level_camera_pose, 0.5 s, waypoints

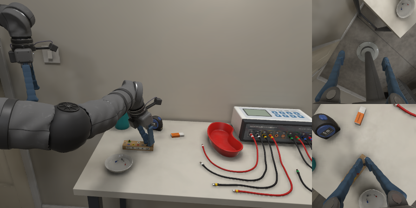R -19 488 756, 25 94 23, 68 0 -73, 8. L -442 272 729, 0 100 0, 43 0 -90, 124. Camera 1347, 1 39 92, 100 -2 0
R495622439525594523568500427008 L389568432500600500543500410124

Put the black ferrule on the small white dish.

R495623439525594523568500427005
